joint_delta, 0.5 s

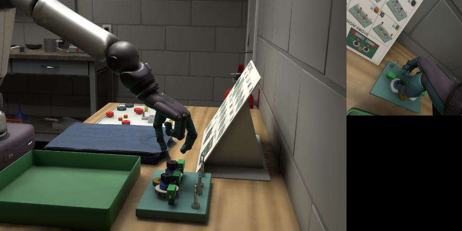R joints 30 29 14 88 8 27 -22, 632 -153 108, 2 0 -100, 100 -6 2, 33, tips 15 23 124, 24 71 125, 6 70 126, -10 40 62, -21 39 57. Torso joints 566. Base. Camera 733 -1094 412, -11 97 -24, 99 11 2

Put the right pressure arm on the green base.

R261389415626391468741499t500500500i500499500m500500500r500500504l500500503 B500500500
